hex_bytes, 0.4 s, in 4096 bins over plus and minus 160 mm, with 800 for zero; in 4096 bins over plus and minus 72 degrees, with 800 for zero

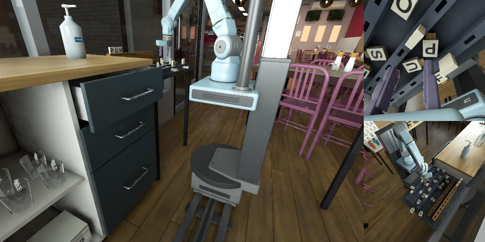R -105 83 1285, -10 99 8, 87 5 50, 40. Base. Camera 982, 1 42 91, 100 -3 0

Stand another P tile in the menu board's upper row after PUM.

77491A87B7C475B833705800800800
